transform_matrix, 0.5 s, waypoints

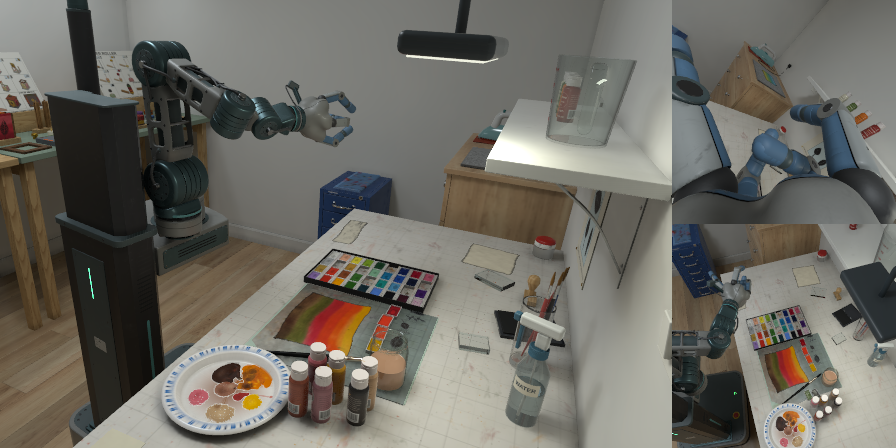R 276 -402 422, 95 -31 -7, -31 -95 -1, 84, tips 0 -126 136, 24 0 158, 0 -23 98, -25 0 158. Base. Camera -790 -996 629, 80 46 -38, 52 -85 6
matrix: 0.063 -0.312 0.948 0.276 -0.031 -0.950 -0.311 -0.402 0.998 -0.010 -0.070 0.422; gripper: 0.084; thumb: 0.000 -0.126 0.136; index: 0.024 0.000 0.158; middle: 0.000 -0.023 0.098; ring: -0.025 0.000 0.158
base: 0.000 0.000 0.000

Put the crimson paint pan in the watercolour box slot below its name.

thumb: 0.000 -0.126 0.135; index: 0.024 0.000 0.157; ring: -0.024 0.000 0.157
base: 0.058 -0.009 -0.306
